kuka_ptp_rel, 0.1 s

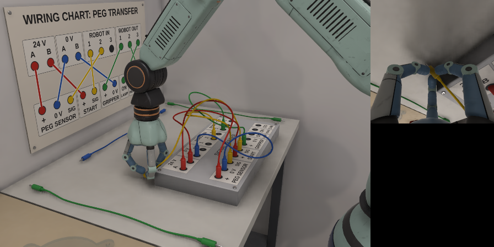R joints 7 31 101 4 38 163, 490 -56 16, 2 2 -100, -99 -12 -3, 13, tips 0 -14 133, 13 7 133, -13 7 133. Torso joints 255. Base. Camera 139 612 436, 33 -87 -36, -94 -35 -1

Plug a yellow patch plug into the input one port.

PTP_REL {A1 -0.05, A2 -0.46, A3 -0.25, A4 -0.08, A5 0.70, A6 0.14}
GRIP(0.0)
SET_thumb({thumb_x 0.0, thumb_y 1.1, thumb_z 0.1})
SET_index({index_x -2.0, index_y -0.2, index_z -0.7})
SET_middle({middle_x 1.5, middle_y -1.3, middle_z -0.5})
